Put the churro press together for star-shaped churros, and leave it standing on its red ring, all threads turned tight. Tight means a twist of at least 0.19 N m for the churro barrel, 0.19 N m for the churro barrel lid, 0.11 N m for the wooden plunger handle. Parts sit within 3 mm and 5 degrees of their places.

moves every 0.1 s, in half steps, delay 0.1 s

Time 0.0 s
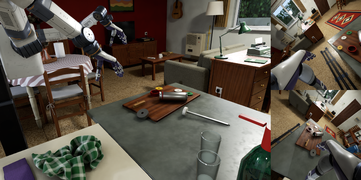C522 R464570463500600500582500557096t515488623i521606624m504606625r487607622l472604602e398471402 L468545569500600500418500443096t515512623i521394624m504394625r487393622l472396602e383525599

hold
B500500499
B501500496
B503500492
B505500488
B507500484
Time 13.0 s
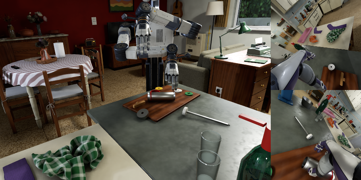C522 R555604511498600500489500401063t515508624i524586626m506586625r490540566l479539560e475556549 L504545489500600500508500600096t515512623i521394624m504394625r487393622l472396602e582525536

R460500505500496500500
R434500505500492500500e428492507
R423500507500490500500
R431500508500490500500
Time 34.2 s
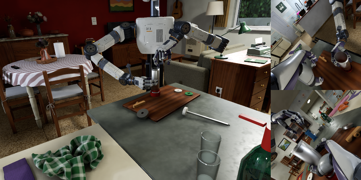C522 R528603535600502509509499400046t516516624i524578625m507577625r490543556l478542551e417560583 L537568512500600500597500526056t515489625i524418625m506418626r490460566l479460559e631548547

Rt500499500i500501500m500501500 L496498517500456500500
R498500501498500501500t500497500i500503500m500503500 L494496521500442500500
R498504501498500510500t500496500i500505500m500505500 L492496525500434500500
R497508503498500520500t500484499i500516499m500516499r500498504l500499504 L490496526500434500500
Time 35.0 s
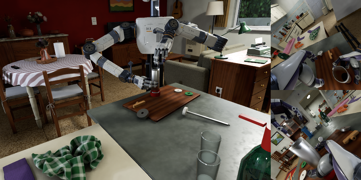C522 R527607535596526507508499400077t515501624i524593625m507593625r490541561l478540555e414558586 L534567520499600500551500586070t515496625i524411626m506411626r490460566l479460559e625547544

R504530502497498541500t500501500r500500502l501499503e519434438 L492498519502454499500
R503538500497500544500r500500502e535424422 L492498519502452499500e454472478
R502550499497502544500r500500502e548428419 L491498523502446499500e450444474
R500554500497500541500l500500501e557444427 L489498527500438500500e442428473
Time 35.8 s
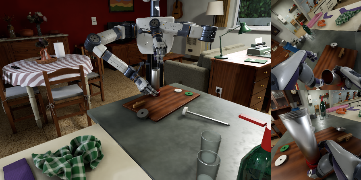C522 R527623535574567506509500400070t515504624i524589625m507589625r490540566l479538559e426542565 L530567531500600500470500595070t515496625i524411626m506411626r490460566l479460559e602523536

Rt500504500i500495500m500495500 L492512522500434500500e434426505
Rt500504500i500495500m500495500 L494516521500440500500e441450507
Rt500504500i499500500m500499500 L495524512500462500500e459464507
Rt500501500i500499500m500499500 L498528504500484500500e481478505
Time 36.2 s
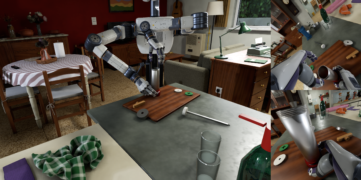C522 R527624535574567506509500400061t515508624i524584625m507584626r490540566l479538559e426541565 L529570535500600500431500573070t515496625i524411626m506411626r490460566l479460559e590511537

Rt501517499i499491500m499492499r500500499l500501499 L501518502e494490502
Rt502533494i499482498m499483496r500500497l501501498
Rt503543489i498477497m499478494l501500497
Rr500500497l501501497
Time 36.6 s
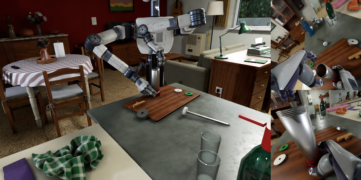C522 R527623535574567506509500400058t515510624i524583625m506583625r490540565l479539558e426541565 L529573535500600499429500570070t515496625i524411626m506411626r490460566l479460559e589509537

Rt504543488i498476496m500477494r500500497 L500502500t500495500i500505500m500505500
R500500500l500500498 L500516500e494492502
Rr500500497l500500498 L499530498503500500500m500505500e488484505
L497540500t500498500i500501500m500501500e484482506
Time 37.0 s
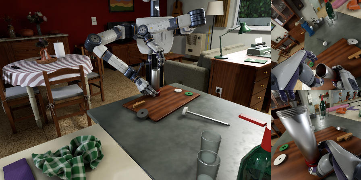C522 R527624535574567506509500400057t515511625i524583625m506583625r490540561l479540555e426541565 L529576535500600500429500571062t515492625i524415626m506415626r490460566l479460559e588508537

Rr500501497l500501498 L498544501t501489500i499505500m500505499r500500498l500500499e481488505
L500536500t500495500i500503500m500503499r500499500l500501500e486502501
L500524500t501487499i499507500m500507499r500499498l500500498e492508499
Rr500501498l500501498 L500514500t500505500i500498500m500498501r500500501l500500501
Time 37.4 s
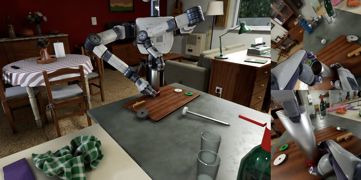C522 R527624535574567506509500400057t515511625i524583625m506583625r490541558l479540553e426541565 L528583535500600501429500571051t515485625i523419626m506419625r490460565l479461559e586507538

Lt500506500m500497501
Lt499508500i501496500m500496501
Lt499496500i500505500m500505500
Rr500501499 Lt500495500i500505500m500505500
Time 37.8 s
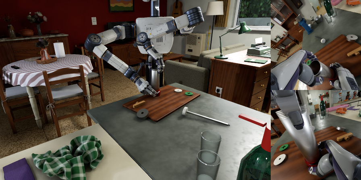C522 R527624535574567506509500400057t515511625i524583625m506583625r490542557l478541551e426541565 L528585535500600501429499571058t515490625i523417626m506417626r490460566l479461560e585507538

Lm500506500
Lt500496500i500505500m500501500
Lt500501500i500505500
Lt500499500i500501500m500502499
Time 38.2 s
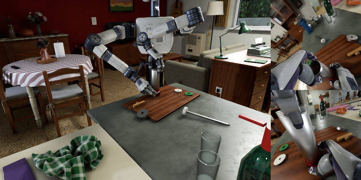C522 R527623535574567506509500400057t515511625i524583625m506583625r490543556l478541551e426541565 L529585535500600501429499571049t515486625i524423626m506421626r490460566l479461560e585507538

Lt501488498i500504499m500507498r500500499l500500498
Lt502477496i499509498m500511497r500500497
L500500500500508500500t502473494i499512497m500513496l501500497
L500500500500544500500i499512498r500500497
